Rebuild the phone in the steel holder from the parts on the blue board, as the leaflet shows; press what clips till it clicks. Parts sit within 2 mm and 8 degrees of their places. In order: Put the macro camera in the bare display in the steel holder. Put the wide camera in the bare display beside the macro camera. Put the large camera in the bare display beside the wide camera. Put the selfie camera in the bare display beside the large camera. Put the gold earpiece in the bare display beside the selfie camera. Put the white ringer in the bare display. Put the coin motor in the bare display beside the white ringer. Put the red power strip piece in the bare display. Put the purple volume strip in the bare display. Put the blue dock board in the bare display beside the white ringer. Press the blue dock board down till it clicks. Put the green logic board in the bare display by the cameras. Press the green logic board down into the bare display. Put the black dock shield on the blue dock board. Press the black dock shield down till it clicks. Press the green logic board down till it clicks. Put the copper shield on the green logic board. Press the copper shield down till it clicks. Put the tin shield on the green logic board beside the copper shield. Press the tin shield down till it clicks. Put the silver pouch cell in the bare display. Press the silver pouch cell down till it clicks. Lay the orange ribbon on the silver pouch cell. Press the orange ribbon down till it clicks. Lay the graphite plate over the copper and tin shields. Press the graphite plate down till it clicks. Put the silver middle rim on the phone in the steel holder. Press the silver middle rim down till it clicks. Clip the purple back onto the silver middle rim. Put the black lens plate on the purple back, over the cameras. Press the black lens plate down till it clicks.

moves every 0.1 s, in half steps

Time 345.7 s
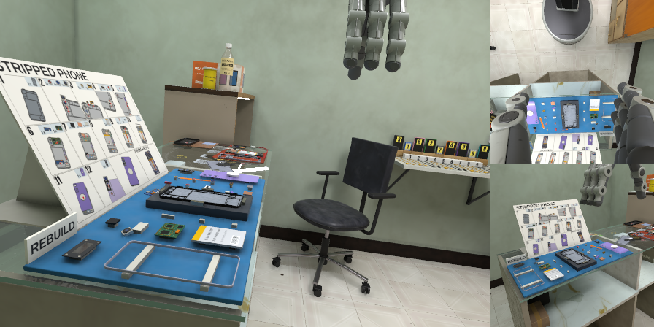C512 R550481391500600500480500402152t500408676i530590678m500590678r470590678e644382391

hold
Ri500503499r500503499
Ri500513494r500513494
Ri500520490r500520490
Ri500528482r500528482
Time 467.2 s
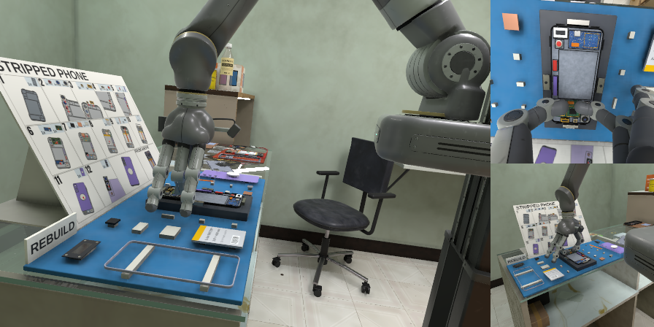C512 R474552406501600500491500400008t500482658i530614666m500514660r470616664e533405420

R488496507i500507495r500505496
R484498508t500503500i500507494m500499501r500507494
R485500507t500502499i500503498m500499500r500504496
R494504505t500500501i500506495m500502501r500505496
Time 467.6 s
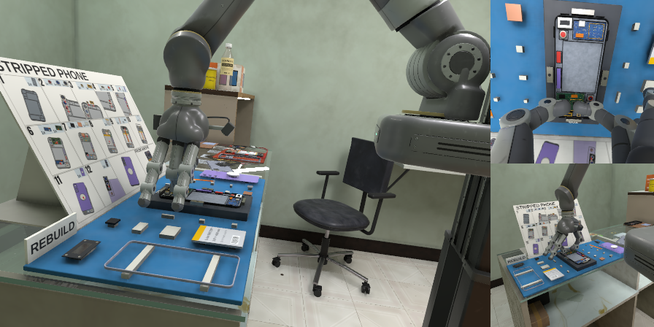C512 R471552407501600500491500400003t500485658i530622659m500512660r470622659e532406421

R498506501
R500510500
R500516500
R500524500
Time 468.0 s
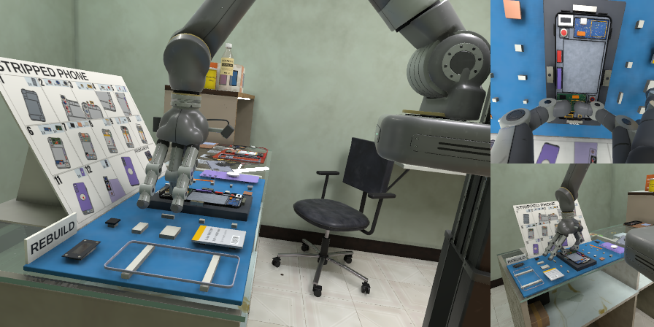C512 R470553408500600500491500400004t500486656i530625657m500513659r470624657e531407421

R502530499
R502538499t500499501i500499501m500498500r500499501
R500542497t500500502i500494505m500497500r500495504
R500542497i500493506r500493506
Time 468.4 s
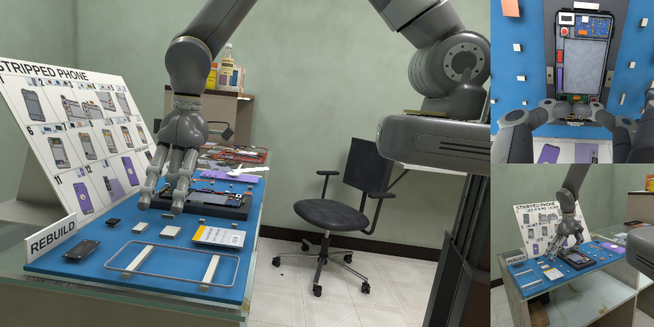C512 R470554408499600500490499400000t500487653i530622659m500510656r470622659e530408421

R500542497i500493506r500493506
R502542496i500492506r500492506
Ri500492506r500493505
Ri500492506
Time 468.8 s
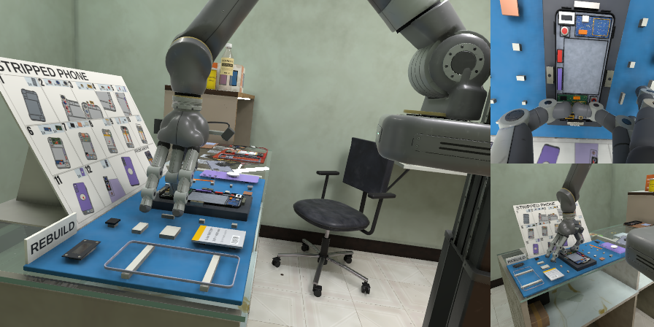C512 R470554408499600499491499400000t500487652i530614665m500510656r470614666e530408422

Ri500492505r500495503
R502540496m500500503r500495503
R502526496t500498505i500501499m500502503r500501500
R502512496t500495505i500512492m500504504r500510493
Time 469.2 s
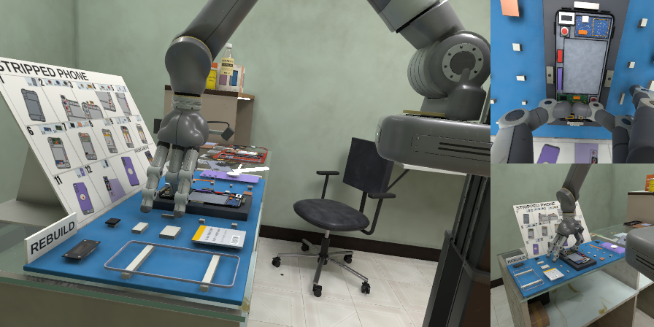C512 R470554408500600499491499400000t500487653i530608669m500510656r470611668e530408422

R502500496502500499500t500494505i500515489m500506504r500515489
R502488496t500494505i500514489m500507504
R498484494t500494504m500507503r500508493
R493486488m500503501
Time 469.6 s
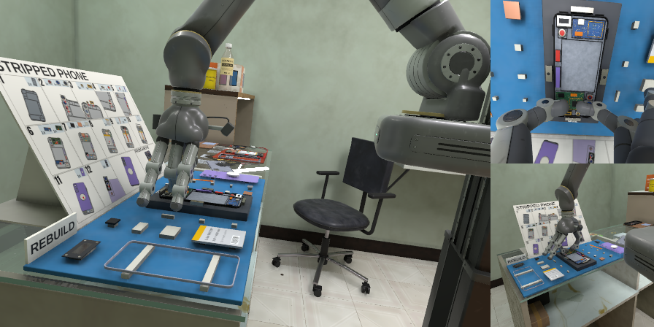C512 R470552407500600499491499400011t500482657i530623658m500516660r470622660e532406421

R482488468500498500500t500499501m500501500
R471488446500496500500t500497500m500502500
R461490428502494499500
R454494416500494500500
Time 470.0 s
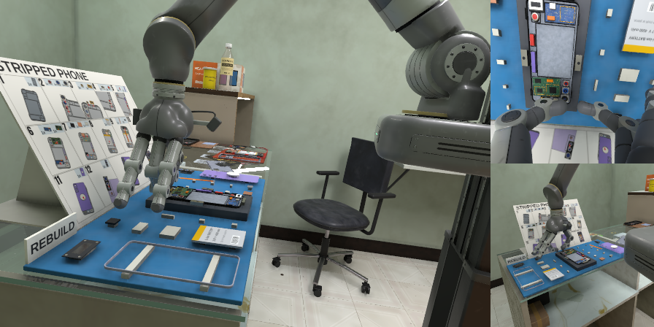C512 R464549396500600500493500400016t500479658i530624657m500519660r470623658e529408416

R451500413500494500500
R454504416500494500500
R460506427
R467508439500498503500
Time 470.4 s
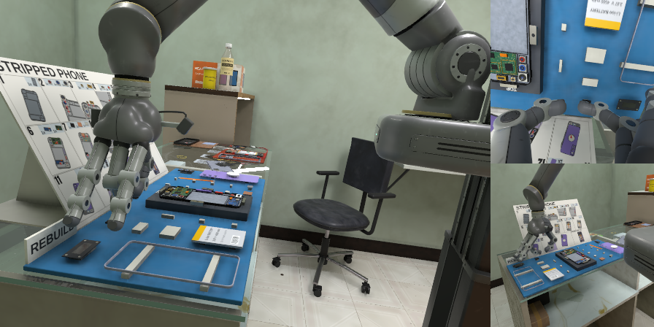C512 R454550378501600500497500400018t500478658i530624657m500519660r470623658e523416407

R477508457500498503500
R484504472
R490502485
R495502494
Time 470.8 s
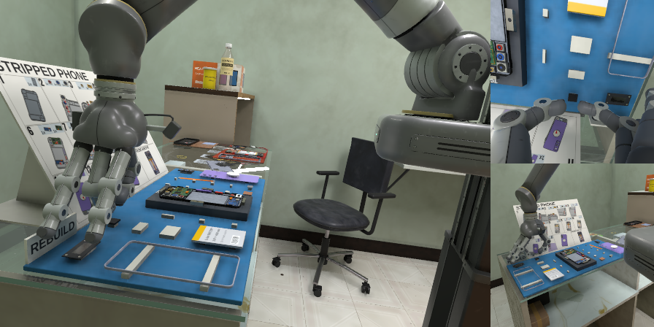C512 R450551370500600500498500400018t500478658i530624657m500519660r470623658e521420402

hold
hold
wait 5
R500506500
R500512500
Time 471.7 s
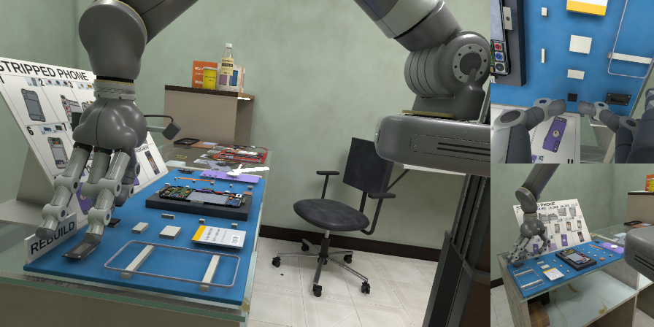C512 R450551370500600500498500400018t500478658i530624657m500519660r470623658e520420402

R499516498
R499518498
R502518499
R500514500
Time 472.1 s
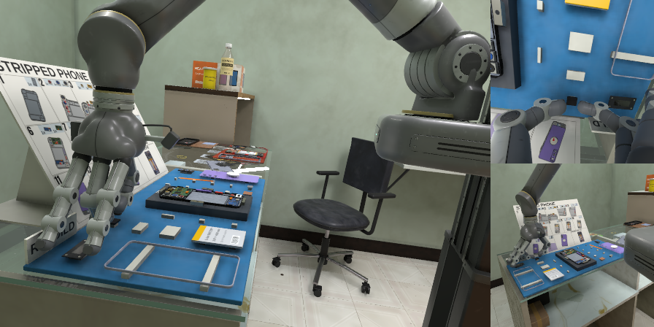C512 R450555370500600500498500400018t500478658i530624657m500519660r470623658e519422402

R500508500
R500504500
hold
Rt500505500m500495500
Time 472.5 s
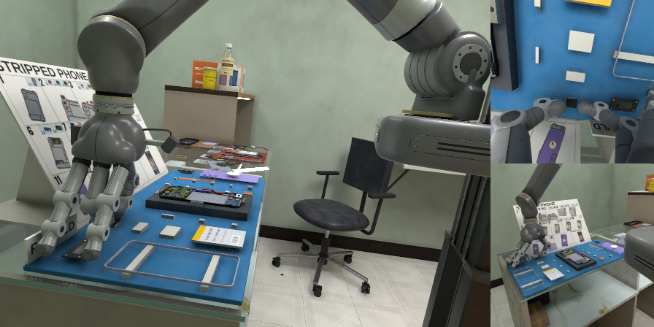C512 R450556370500600500498500400018t500478658i530624657m500519660r470623658e518423402

Rt500506500
Rm500495500
Rt500504500m500495500
Rt500500499i500498502m500497498r500500499
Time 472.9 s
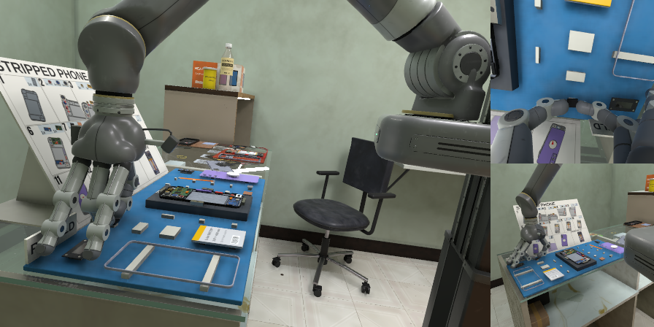C512 R450556370500600500498500400011t500482659i530624657m500516661r470623658e518423402

Ri500495504r500499501
Ri500494505r500498502
Ri500494505
hold
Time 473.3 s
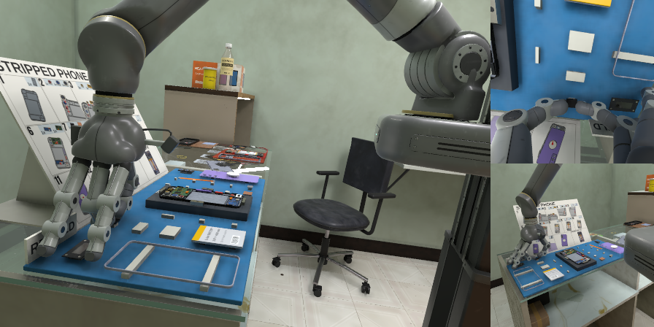C512 R450556370500600500498500400011t500481658i530619661m500515660r470621661e518423402

Ri500497503r500499501
hold
hold
R501494502i500501499e502498493
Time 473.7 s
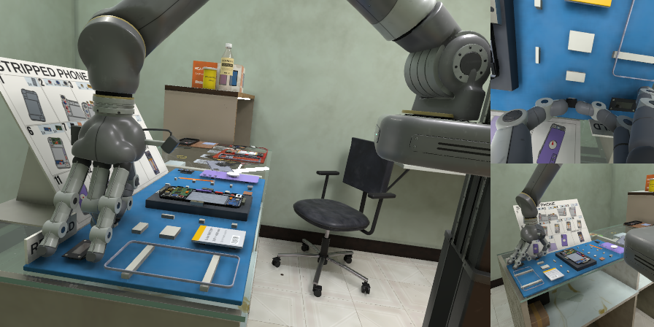C512 R450556370500600500498500400011t500481658i530617664m500515660r470620661e518423402

R501488502i500503498
R509482505
R520476512502502499500i500501499
R542476525
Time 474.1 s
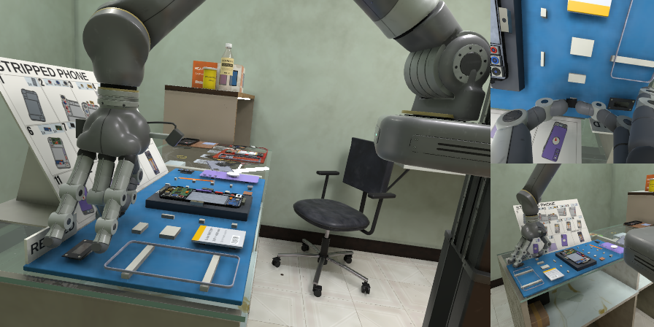C512 R451554371500600500498500400011t500481658i530619662m500515660r470620661e521419402

R563482536499504498500
R578488544499504498500
R586494550500504500500
R591498549500506500500
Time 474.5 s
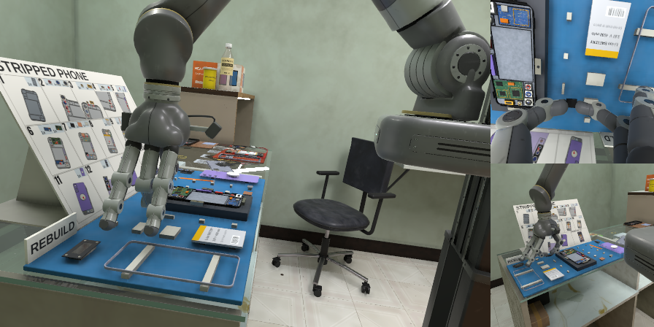C512 R466550379500600500495500400011t500481658i530615665m500515660r470620661e530408407

R591500549502506499500
R587500548
R580500546500504497500
R570500540
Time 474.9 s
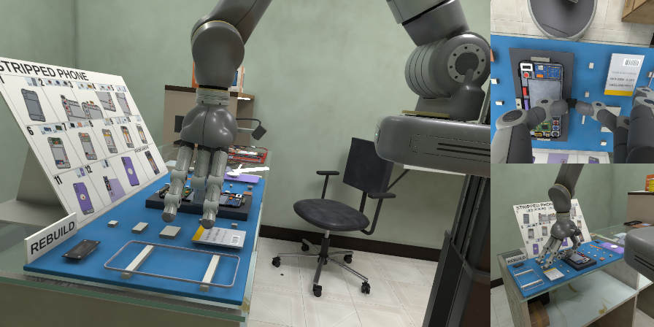C512 R487550391500600500491500400011t500481658i530615665m500515660r470620661e540399412

R559500534
R543500524
R528500515500502500500
R516500510
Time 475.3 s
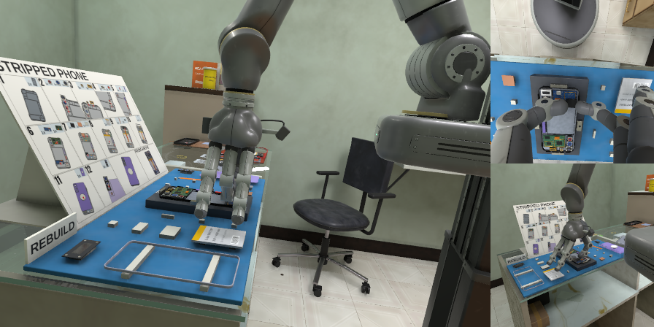C512 R497550396500600500491500400011t500481658i530615665m500515660r470620661e545396414

R509500505502500499500
hold
hold
hold
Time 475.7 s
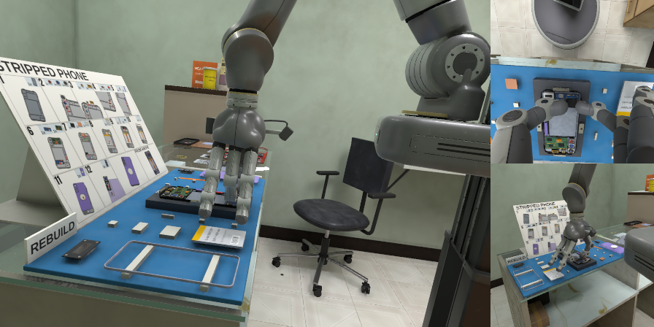C512 R499550397500600500490500400011t500481658i530615665m500515660r470620661e545395414

hold
hold
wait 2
R500504500
R500508500
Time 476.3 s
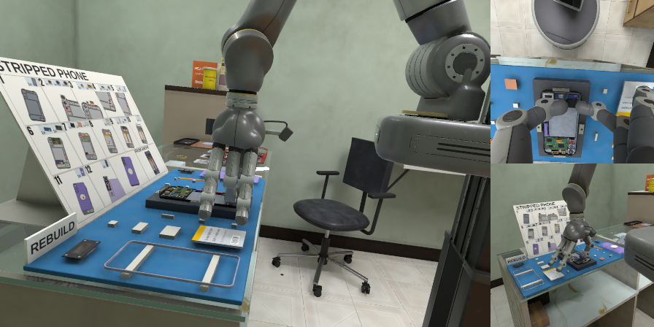C512 R499551397500600500490500400011t500481658i530615665m500515660r470620661e545395414

R499510498500502500500
R499510498
R500506500498500501500
R500504500m500499500
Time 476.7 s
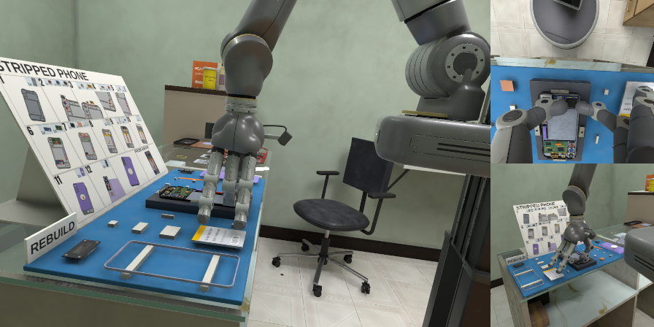C512 R498552397500600500489500401011t500481658i530615665m500515660r470620661e543397414

Ri500501499
Rt500499500i500501500m500501500
Rt500497500i500501500m500502500
hold
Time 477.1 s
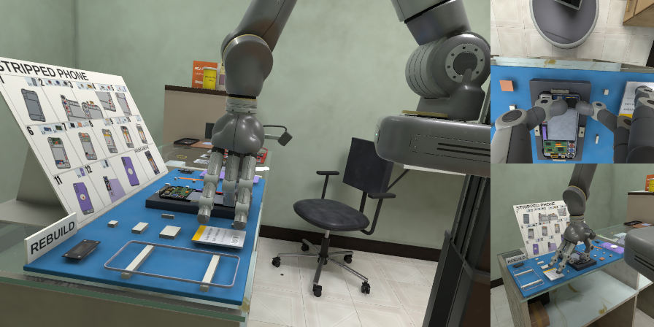C512 R498552397500600500490500401014t500479658i530615665m500516660r470620661e543397414

Rm500502500
Rm500502500
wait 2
Rt500498501
hold
Rm500501501
R500496500
R500492500t500504501i500510491m500496500r500505496
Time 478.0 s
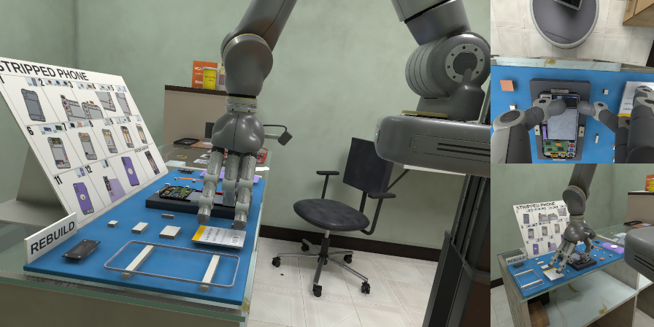C512 R498552397500600500490500401018t500477658i530615666m500519661r470620661e544396414

R501492502t500506500m500495500
Rm500494500
R500498500t500505500
Rt500501499i500505496m500498499r500502498
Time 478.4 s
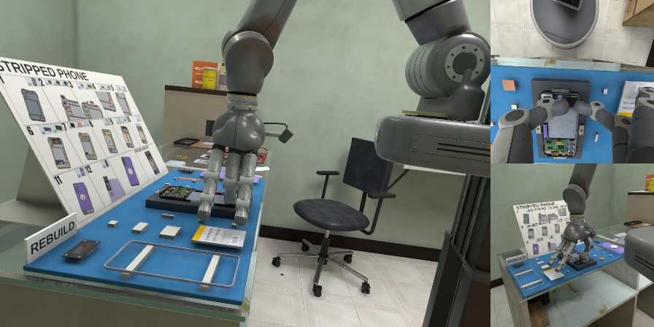C512 R499551397500600500490500401007t500483658i530619662m500513660r470622659e544396414

Rt500501499i500503497m500498499r500499500
R500500500t500500499i500505495r500502498
R500502500i500502498m500498499r500501499
R500504500t500501500i500505495m500501500r500506495
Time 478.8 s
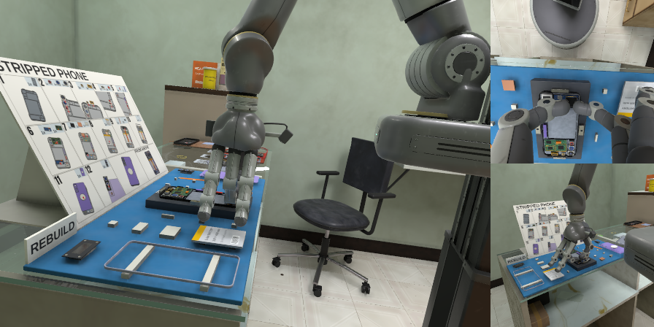C512 R499551397500600500490500401004t500484657i530619662m500511659r470619662e544396414

R500508500i500505496
R500510500
R500512500
R500516500i500504496
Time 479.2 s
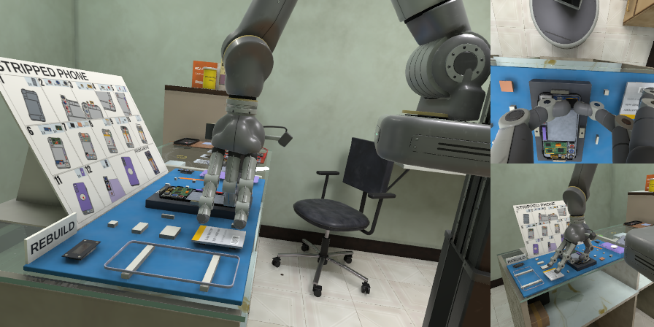C512 R499553397500600500490500401004t500485656i530622659m500513659r470624658e543397414

R499518498i500501499m500499501r500499501
R499522498i500499501m500498501r500497502
Ri500499501r500497503
R502522499m500499502r500497502
Ri500499501r500495504
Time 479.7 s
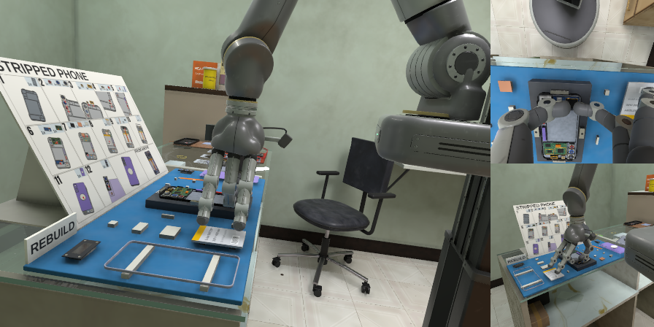C512 R498553397499600500489500401003t500485655i530621661m500512657r470621660e542397413

hold
hold
hold
hold
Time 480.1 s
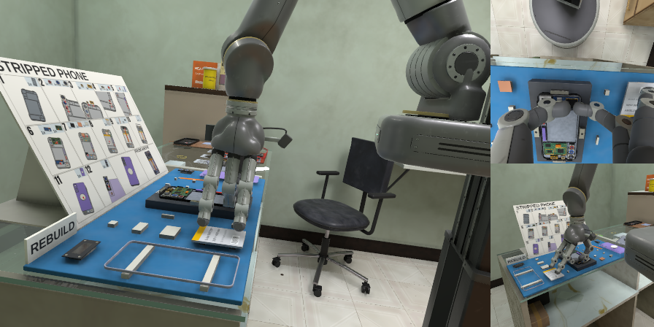C512 R498553397499600500489500401003t500485654i530620661m500512657r470617664e542397413

hold
hold
hold
hold
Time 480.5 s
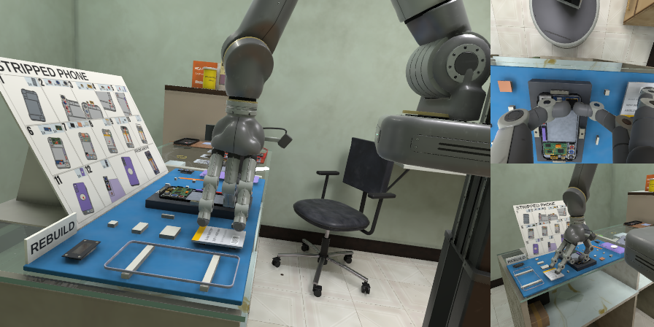C512 R498553397499600500489500401003t500485654i530620661m500512657r470616664e542397413

hold
hold
R502512499r500499501
R502502499t500499503m500500503r500500499
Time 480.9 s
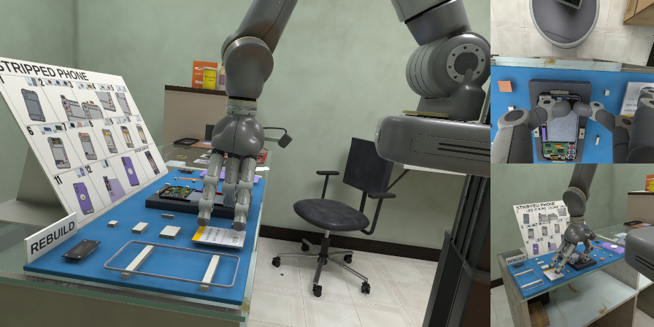C512 R498553397499600500489500401003t500485655i530620661m500511657r470616664e543397413

R502496499t500498503i500502498m500503503r500504497
R500490500t500497502i500504496m500505502r500508493
R497488503t500497501i500505496r500508493
R487490506
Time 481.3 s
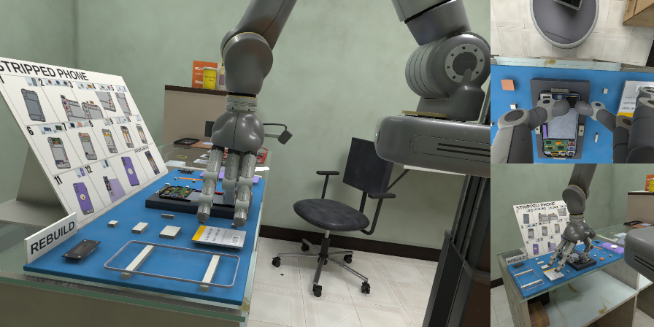C512 R498551397500600500490500401008t500483657i530620661m500515660r470622659e544396414

R465490514r500503498
R444492520t500503500m500497500
R429496528t500502500i500499501m500498499r500498502
R423500530t500503500i500500499m500497500r500499501
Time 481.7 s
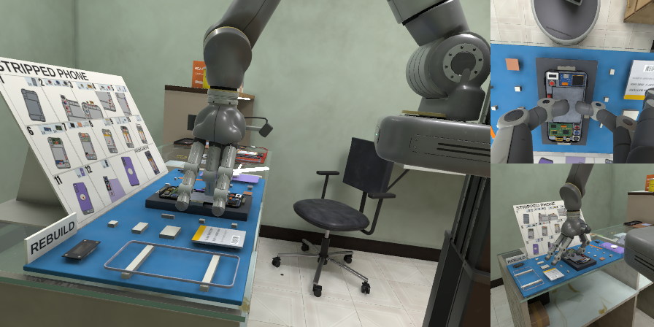C512 R489550400500600500490500401008t500483658i530624657m500515660r470625656e541399418

R426500527t500501500i500499501r500498502
R437500524i500501499r500501499
R453504518i500499501m500499500r500498501
R467510514t500499500i500501499r500501499e480518498
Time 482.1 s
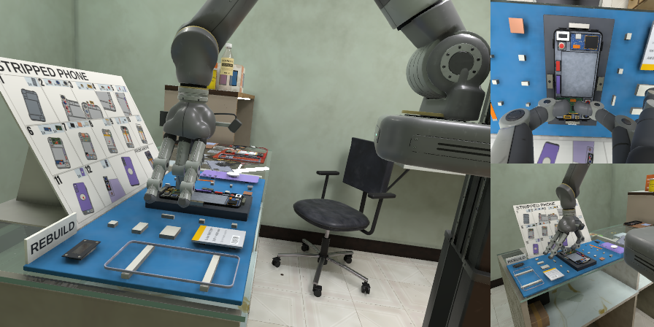C512 R474550406500600499490499401005t500485658i530624657m500513660r470623658e534404421

R482512507t500501500i500501499r500504496e485512494
R491508502r500505496
R497506500501496502500t500501500r500504496
R500506500500492500500
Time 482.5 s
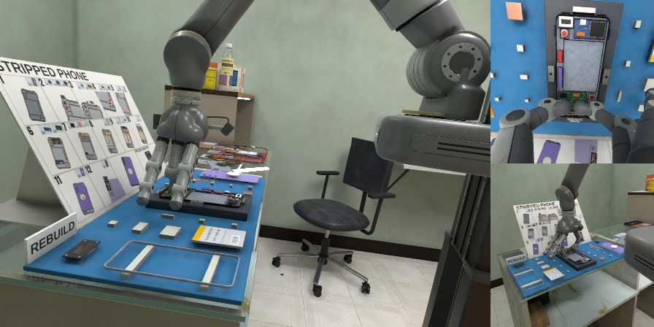C512 R470552408500600500491500400004t500485658i530625657m500512660r470624658e532406421

R500506500r500501499
R500506500500500500500
R501504502500508500500
R503502500500514500500
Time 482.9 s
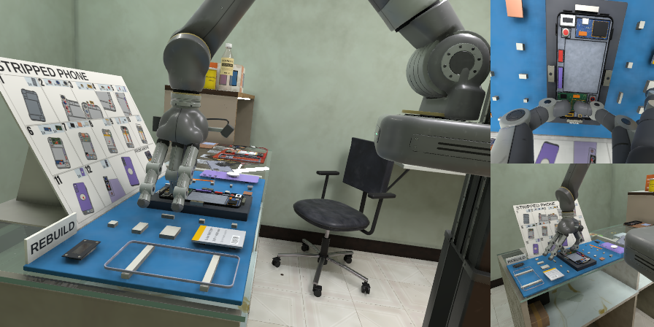C512 R470553408500600500491500400003t500486657i530625657m500512660r470625657e531407421

R502502499500516500500
R502502499500514500500t500499501
R502502499500510500500
R501502502
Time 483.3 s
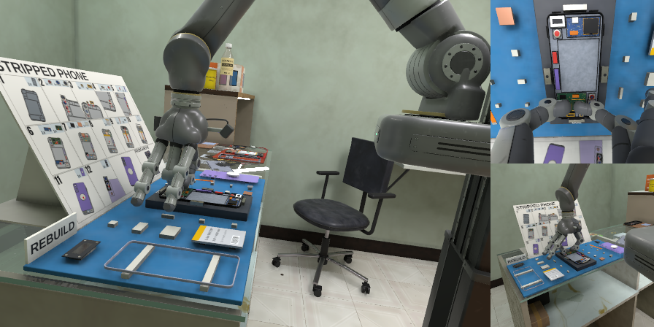C512 R470553408500600500481500402003t500486657i530625657m500512660r470625657e531407420

R501504502500494500500t500499502
R501504504500486500500
R500504503
R497504503t500498502
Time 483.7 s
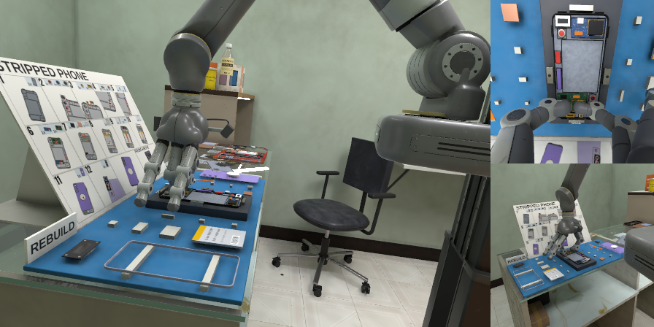C512 R470553408500600500486500401003t500486657i530625657m500512660r470625657e531407420

R496504498500498500500
R499504496500494500500
R501504494500492500500
R503504495498492501500t500498502
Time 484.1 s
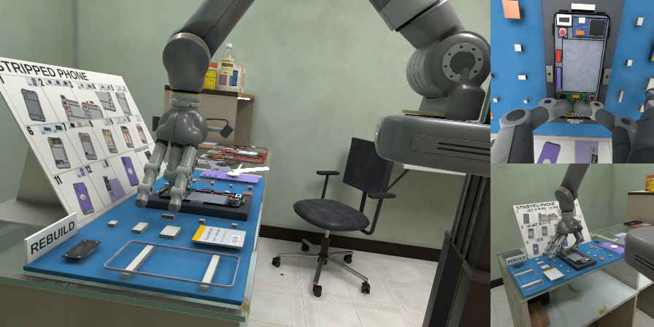C512 R470553408500600500490500401003t500485657i530625657m500512660r470625657e531407420

R505504496498494501500
R506506501t500498502
R504506502499500498500
R504504505499504498500t500498503
